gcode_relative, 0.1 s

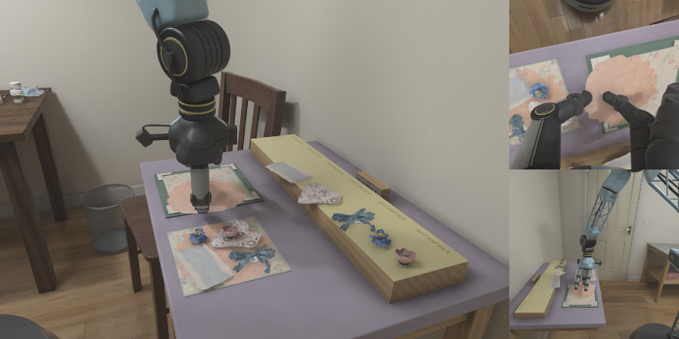R 675 -24 30, -1 14 -99, -1 99 14, 18, tips 0 -16 172, 30 123 159, 0 26 178, -30 125 157. Base. Camera 708 -639 373, 10 90 -42, 99 -10 1

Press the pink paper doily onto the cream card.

G91 G1 X0.1 Y-0.5 Z0.2 A-0.1 B0.2 C-0.1 S23.2
M100 (thumb) 0.0 -1.7 1.0
